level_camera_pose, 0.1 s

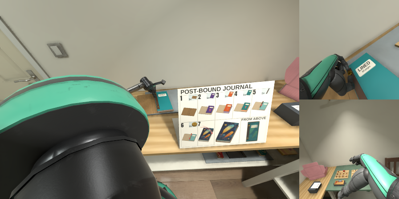R 513 -37 -268, 34 60 73, 94 -24 -24, 96, tips 15 -12 123, 21 106 124, 4 106 125, -13 107 122, -28 104 102. L 4 501 634, 16 99 6, -6 7 -100, 9, tips 17 -30 106, 18 -65 108, 6 -43 74, -10 -40 64, -22 -40 58. Base. Head 58 38. Camera 531, -5 65 75, 100 8 0
R628491183534560573594476476096t500500500i500500500m500500500r500500500l500500500 L501625409516599506494507400009t500500500i500500500m500500500r500500500l500500500 B500500500 E500500

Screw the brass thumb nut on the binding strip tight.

L501625409511599512540506408010t500500501i500501500r500500501l500500502 E499500
